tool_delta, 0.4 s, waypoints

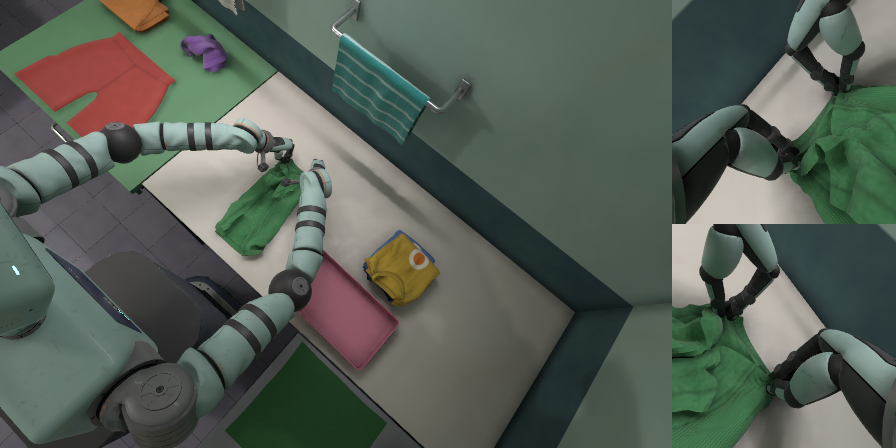R 25 1022 479, -12 99 3, 29 0 96, 0, tips 14 30 104, 18 38 104, 4 35 104. L -57 1021 536, 7 99 -9, -82 0 -57, 0, tips 14 -30 105, 18 -41 105, 3 -37 105. Base. Camera 1037, 9 95 31, 100 -10 0

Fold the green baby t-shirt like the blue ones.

R512480458494500498500t504534481i496478486m501491493 L511520458506500502500t504462478i497525485m502511493 B500500500
